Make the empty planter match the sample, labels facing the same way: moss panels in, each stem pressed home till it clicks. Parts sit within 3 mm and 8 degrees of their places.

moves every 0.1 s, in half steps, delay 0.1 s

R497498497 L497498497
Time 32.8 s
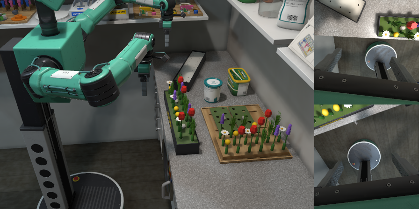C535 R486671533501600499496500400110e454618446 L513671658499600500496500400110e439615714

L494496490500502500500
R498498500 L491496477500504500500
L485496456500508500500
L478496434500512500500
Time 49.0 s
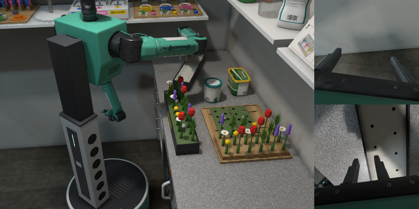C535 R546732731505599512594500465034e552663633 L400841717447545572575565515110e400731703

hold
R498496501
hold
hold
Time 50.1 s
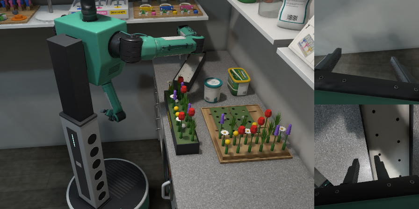C535 R546732735505599513594500465034e550664636 L400841717447544572575565515110e400731703

R503510497
R506522495
R506528495
R505526497
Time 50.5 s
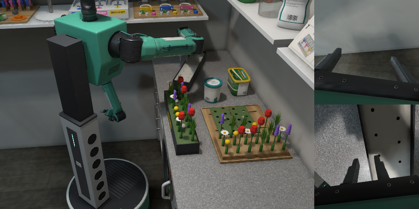C535 R547735735505599513594500465034e550665636 L400841717447545572575565515110e400731703

R501522498
R499518498
R499508498
hold
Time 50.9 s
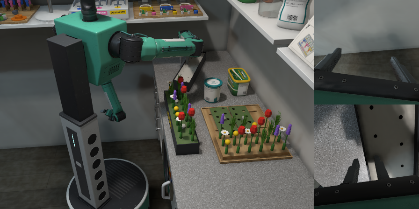C535 R548740735505599513594500465034e549668636 L400841717447545572575565515110e400731703

hold
R498498499500500500466
hold
hold
hold
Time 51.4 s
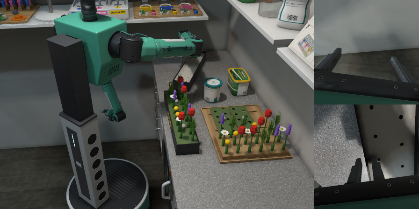C535 R548741735505599513594500465011e549668636 L400841717447544572575565515110e400731703

hold
hold
R490498497
R478498496
R460498493e498498501
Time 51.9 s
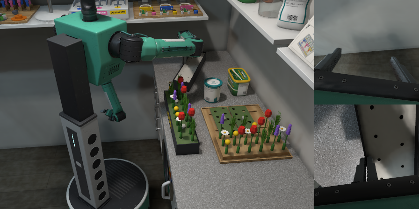C535 R548741735506599513594499465004e549668636 L400841717447544572575565515110e400731703

R442496492501502502500e497500503
R424496490498504506500e493502510
R416496488
R414496490
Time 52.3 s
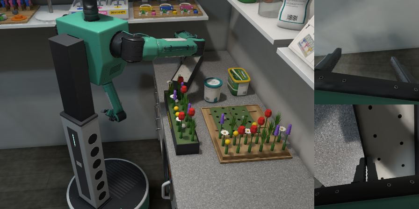C535 R542741734508599514593497464005e550667636 L401841717447544572575565515110e400731702

R421496492498504506500
R424496490
R425496493498504506500
R431496488498508506500
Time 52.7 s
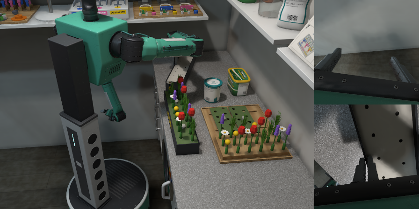C535 R531741733508599514593498463006e549668637 L401841717447544572575565515110e400731703

R442496485498512506500
R470496483498514508500
R499496481498516508500
R525496478498520506500
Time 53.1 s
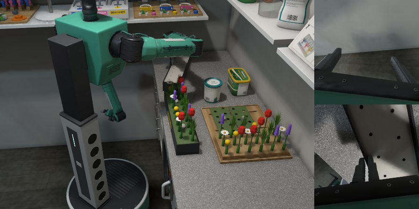C535 R525741732507599514590499457008e549668637 L400841717447545572575565516110e400731703

R545496474498524501500
R562496468497528497500e514492481
R565500465495528496500e514488481
R563496464497526497500
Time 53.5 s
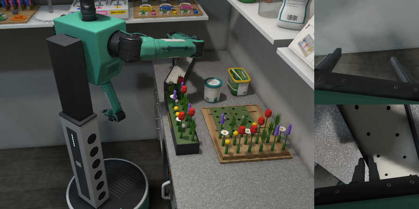C535 R532741728506599513584502445010e551669633 L400841718447545572575564515110e399731703

R558496467497526497500
R550496471497526497500
R543496475497522495500
R534494483499518496500
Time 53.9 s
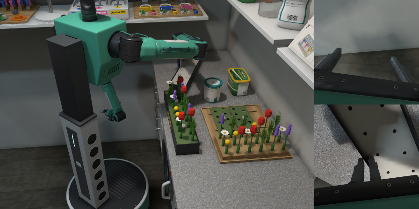C535 R541741723508599511575501434012e554668628 L400841717447545572575564515110e400731703

R524494488
hold
hold
hold
